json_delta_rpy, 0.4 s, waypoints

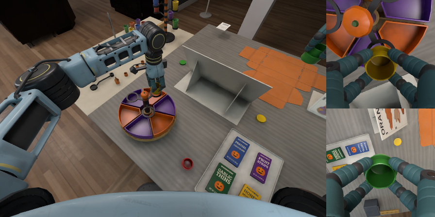R 456 -420 440, 0 0 -100, 57 -82 0, 20, tips 19 -18 130, 19 18 131, -19 18 131, -19 -18 131. L 537 31 203, -1 0 -100, 94 34 -1, 18, tips 19 16 130, 19 -18 130, -19 -18 130, -19 18 130. Base. Head 0 57. Camera 124 -2 658, 54 0 -84, 0 -100 0

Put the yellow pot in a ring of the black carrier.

{"right": {"position": {"x": -0.1, "y": -0.1, "z": 0.0}, "grip": 0.04, "thumb": {"thumb_x": -1.1, "thumb_y": 10.2, "thumb_z": -3.1}, "index": {"index_x": 1.0, "index_y": -16.0, "index_z": -6.0}, "middle": {"middle_x": 1.0, "middle_y": -17.0, "middle_z": -7.0}, "ring": {"ring_x": 1.0, "ring_y": 16.4, "ring_z": -6.2}}, "left": {"position": {"x": -0.5, "y": 0.9, "z": -11.9}, "rotation": {"roll": 0.3, "pitch": 0.0, "yaw": 0.0}, "grip": 0.03, "thumb": {"thumb_x": -1.0, "thumb_y": -13.0, "thumb_z": -5.1}, "index": {"index_x": 0.5, "index_y": 22.7, "index_z": -10.5}, "middle": {"middle_x": 0.0, "middle_y": 22.0, "middle_z": -10.0}, "ring": {"ring_x": 1.0, "ring_y": -22.0, "ring_z": -10.0}}, "head": {"pan": -0.1, "tilt": 0.0}}
